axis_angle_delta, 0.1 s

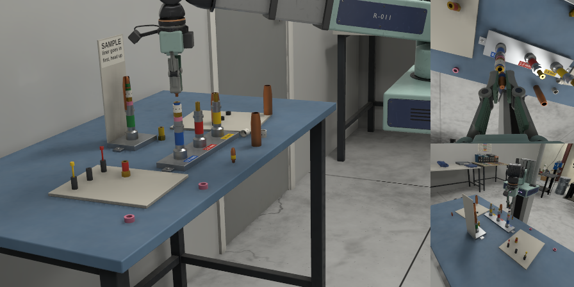R 610 362 1035, 0 0 -100, 33 -94 0, 11. Camera -205 1782 1388, 43 -85 -29, -90 -44 -5

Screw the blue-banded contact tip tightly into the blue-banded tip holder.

position: -0.1 0.4 -0.5; rotation: 0.50 0.46 0.74 0.6; gripper: 0.0
